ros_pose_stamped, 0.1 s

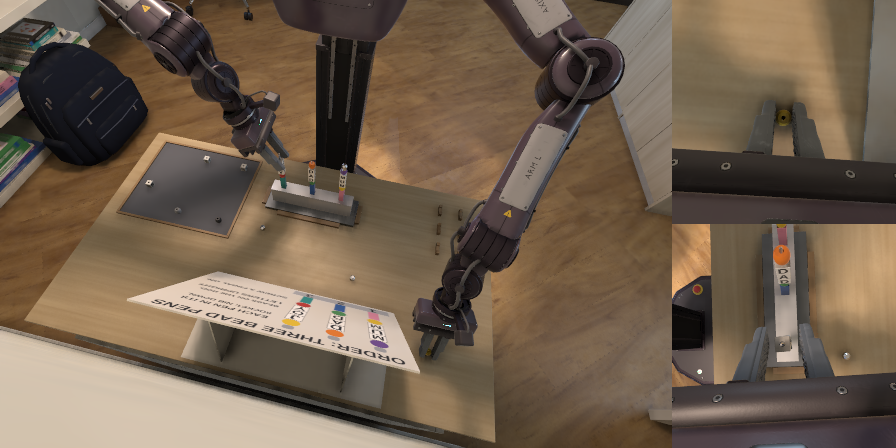R 336 -61 223, -2 50 -86, 100 4 0, 28. L 641 349 77, 50 0 -87, 1 -100 0, 15. Base. Camera 799 142 786, -50 -7 -86, -22 97 5
right_pose: {position: {x: 0.3358, y: -0.0609, z: 0.2227}, orientation: {x: -0.669, y: -0.696, z: -0.180, w: 0.188}}
right_gripper: {position: 0.0284}
left_pose: {position: {x: 0.6414, y: 0.3493, z: 0.0767}, orientation: {x: -0.967, y: -0.003, z: -0.256, w: 0.001}}
left_gripper: {position: 0.0151}
base: {forward: 0.0000, left: 0.0000, turn_left: 0.000}

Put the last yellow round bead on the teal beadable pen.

right_pose: {position: {x: 0.3357, y: -0.0608, z: 0.2227}, orientation: {x: -0.669, y: -0.696, z: -0.180, w: 0.188}}
left_pose: {position: {x: 0.6413, y: 0.3495, z: 0.0767}, orientation: {x: -0.966, y: -0.003, z: -0.257, w: 0.002}}
left_gripper: {position: 0.0000}
base: {forward: 0.0000, left: -0.0002, turn_left: 0.000}
